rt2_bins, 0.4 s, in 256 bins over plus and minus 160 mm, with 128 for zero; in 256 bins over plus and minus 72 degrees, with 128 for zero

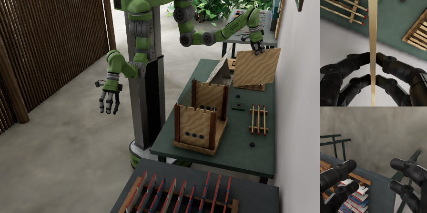R 330 -666 353, 27 -51 -82, -39 72 -57, 46, tips 18 -31 147, 18 31 147, -18 31 147, -18 -31 147. L 585 321 411, 19 26 -95, -77 64 3, 0, tips 18 7 146, 18 -8 146, -18 -8 146, -18 7 146. Base. Camera 1314 -1287 1085, -60 59 -54, 72 69 -4

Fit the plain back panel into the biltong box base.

0 128 128 128 128 128 128 162 128 128 128 128 128 128 128 128 128 128 128 128 151 61 157 132 128 92 255 128 128 128 128 128 128 128 128 128 128 128 128 128 128 128
